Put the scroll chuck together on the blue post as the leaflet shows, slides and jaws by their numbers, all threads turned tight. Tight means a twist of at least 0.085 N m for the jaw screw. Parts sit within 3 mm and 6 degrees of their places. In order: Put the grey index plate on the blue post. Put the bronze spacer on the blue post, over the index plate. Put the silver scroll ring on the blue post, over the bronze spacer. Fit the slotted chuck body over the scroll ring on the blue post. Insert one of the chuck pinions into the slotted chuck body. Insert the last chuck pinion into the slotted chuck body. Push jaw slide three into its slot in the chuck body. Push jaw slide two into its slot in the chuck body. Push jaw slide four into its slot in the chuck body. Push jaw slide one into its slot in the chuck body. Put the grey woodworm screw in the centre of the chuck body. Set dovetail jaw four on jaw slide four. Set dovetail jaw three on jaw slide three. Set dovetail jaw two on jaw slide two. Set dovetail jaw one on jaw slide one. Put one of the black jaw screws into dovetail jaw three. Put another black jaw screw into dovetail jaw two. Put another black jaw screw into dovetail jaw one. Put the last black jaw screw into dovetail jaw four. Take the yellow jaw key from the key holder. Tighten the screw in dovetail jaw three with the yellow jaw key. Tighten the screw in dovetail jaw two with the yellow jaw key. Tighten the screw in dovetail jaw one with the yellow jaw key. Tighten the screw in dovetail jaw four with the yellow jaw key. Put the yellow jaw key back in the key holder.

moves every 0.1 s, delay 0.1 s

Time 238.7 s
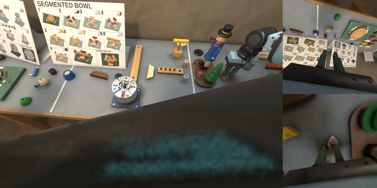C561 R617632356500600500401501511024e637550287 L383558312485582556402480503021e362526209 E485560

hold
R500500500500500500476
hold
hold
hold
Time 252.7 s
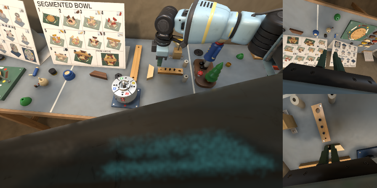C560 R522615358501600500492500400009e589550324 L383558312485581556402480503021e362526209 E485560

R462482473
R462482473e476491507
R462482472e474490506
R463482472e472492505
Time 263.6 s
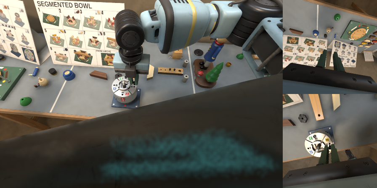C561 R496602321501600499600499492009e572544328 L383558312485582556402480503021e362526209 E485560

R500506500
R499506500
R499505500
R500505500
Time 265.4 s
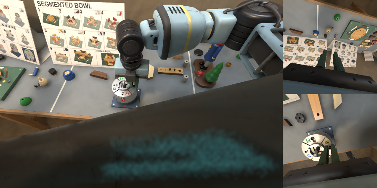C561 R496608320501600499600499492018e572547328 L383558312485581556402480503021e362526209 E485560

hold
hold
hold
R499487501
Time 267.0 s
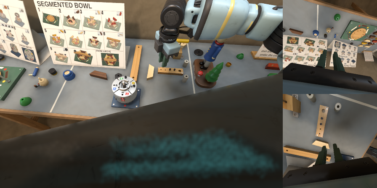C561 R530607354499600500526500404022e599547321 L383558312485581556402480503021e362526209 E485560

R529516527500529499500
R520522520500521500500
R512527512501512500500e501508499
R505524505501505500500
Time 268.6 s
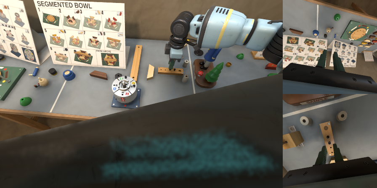C561 R541625363501600500493500400022e601554319 L383558311485582556402480503021e362526209 E485560

R501513500
R500509500
R500505500
hold
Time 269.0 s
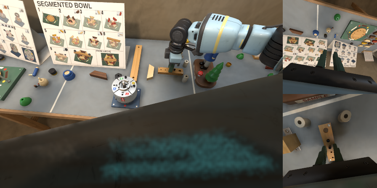C561 R541630363501600500493500400022e601556318 L383557311485582556402480503021e362526209 E485560

hold
R500500500500501500478
hold
hold
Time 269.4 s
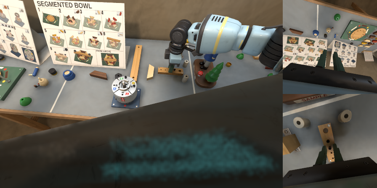C561 R542630363501600500492500400009e601556318 L383557311485582556402480503021e362526209 E485560

hold
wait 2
R499485500
R498470499
R493459494e502480502
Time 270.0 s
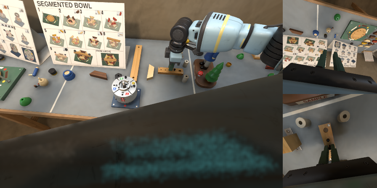C561 R541624363501600500492500400009e602554318 L383557311485582556402480503021e362526209 E485560

R486458486
R475464477
R466476470
R462482467
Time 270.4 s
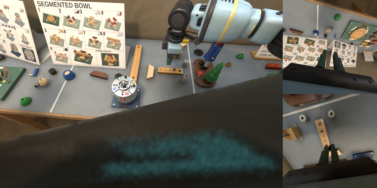C561 R531609354501600500492500400009e600548320 L383558312485582556402480503021e362526209 E485560

R461485465499499500500
R461485465e476493510
R461485465e473491510
R462485465
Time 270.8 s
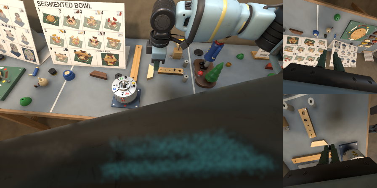C561 R514602338501600500493500400009e589545324 L383558312485582556402480503021e362526209 E485560

R462486465
R461486466
R461486465
R461487465
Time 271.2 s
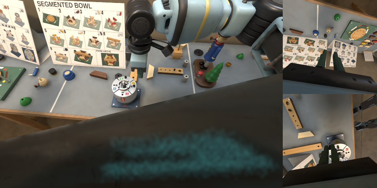C561 R498596323501600500493500400009e574543327 L383558312485582556402480503021e362526209 E485560

R463491467e460493502
R471504474
R480518482
R490522490
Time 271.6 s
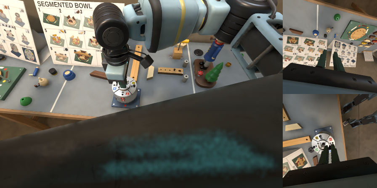C560 R485599311501600500493500400009e560543328 L383558312485582556402480503021e362526209 E485560

R497516497
R500508499
R500503500
hold
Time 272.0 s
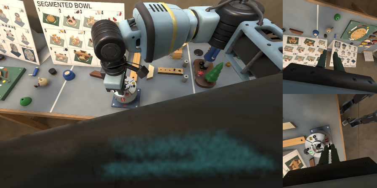C561 R484602311501600500493500400009e559546328 L383558312485581556402480503021e362526209 E485560

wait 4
R500501500
R500503501
R500505501
R500505501
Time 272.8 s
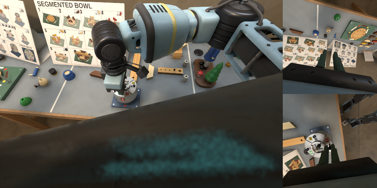C561 R484603311501600500493500400009e559547328 L383558312485582556402480503021e362526209 E485560

R500505501
R500506500
R500506500
R500505500
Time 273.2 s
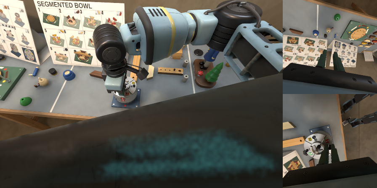C561 R484606311501600500493500400009e559548327 L383558312485582556402480503021e362526209 E485560

R500505500
R500505500
R500505500
R500505500
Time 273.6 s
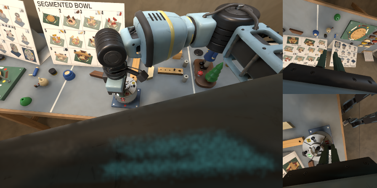C561 R484608311501600500493500400009e559549327 L383558312485582556402480503021e362526209 E485560

R500504500
R500500500
hold
hold
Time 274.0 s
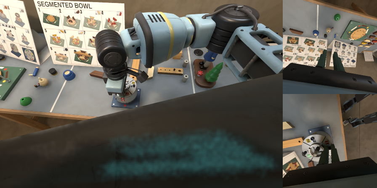C561 R484608311501600500493500400009e559549327 L383558312485582556402480503021e362526209 E485560

hold
hold
hold
R500500500500500500510
R500500500500500500509
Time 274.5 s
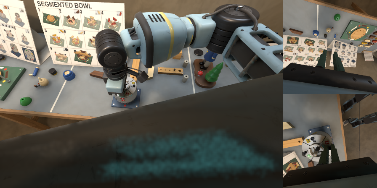C561 R484608311501600500493500400011e559549327 L383558312485582556402480503021e362526209 E485560

hold
R500500502
hold
hold
R500487502
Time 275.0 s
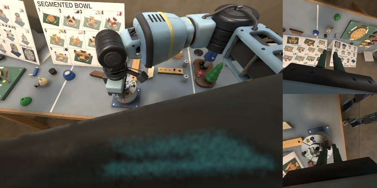C560 R484608311501600499493499400017e559550327 L383558312485581556402480503021e362526209 E485560

R503473504
R513468512
R525474520500500500504
R533491527
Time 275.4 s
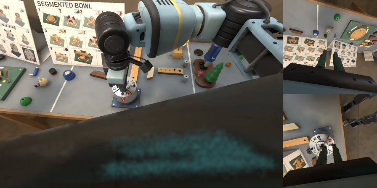C560 R490597316501600500493500400022e565544328 L383558312485581556402480503021e362526209 E485560

R537507531
R539515532e541504495
R538515532
R538514532501500500500
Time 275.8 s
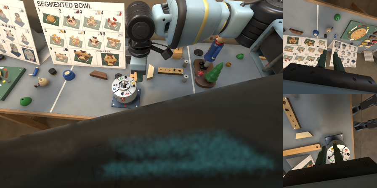C561 R506601329500600499493499400022e582545326 L383558312485581556402480503021e362526209 E485560

R539515532
R539515532
R539515532
R538515532
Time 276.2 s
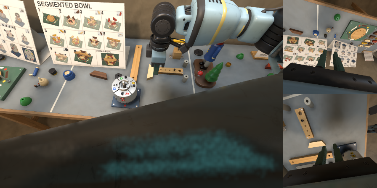C561 R525609345500600500493500400022e596548322 L383558312485581556402480503021e362526209 E485560

R538515532e521501490
R538514532e518500491
R537514531e516502492
R532515526
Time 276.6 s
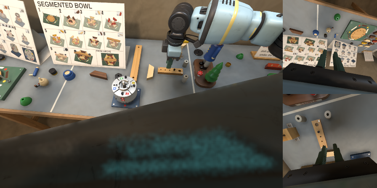C560 R539614357500600500493500400022e604549318 L383558312485582556402480503021e362526209 E485560

R525514521
R514513513
R506512505
R502507501
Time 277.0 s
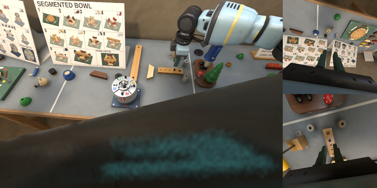C561 R546620363500600500493500400022e606551317 L383558312485581556402480503021e362526209 E485560

hold
R500500500
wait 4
R501509499500501500500
R503517498
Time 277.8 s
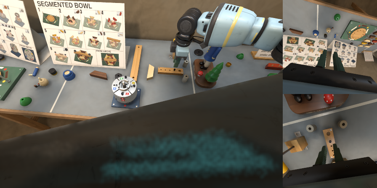C561 R546621363500600500493500400022e606552317 L383558312485582556402480503021e362526209 E485560

R503520498
R502517499
R501513499
R500510499
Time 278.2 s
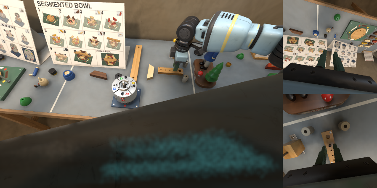C561 R547628362501600500492500400022e606556316 L383558312485582556402480503021e362526209 E485560

hold
hold
hold
hold
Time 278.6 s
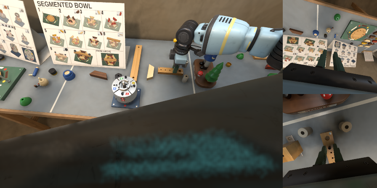C561 R547630362500600500492500400022e606556316 L383558312485582556402480503021e362526209 E485560

R500500500499500500478
hold
R500500501500500500500
hold
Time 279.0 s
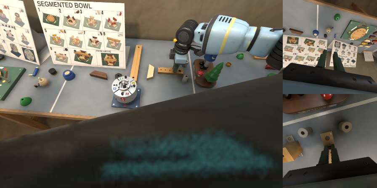C561 R547630362500600499492499400009e605556316 L383558312485582556402480503021e362526209 E485560

R500500500
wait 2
R500486500
R499470499e504485500
R494455497500497500500e503478501
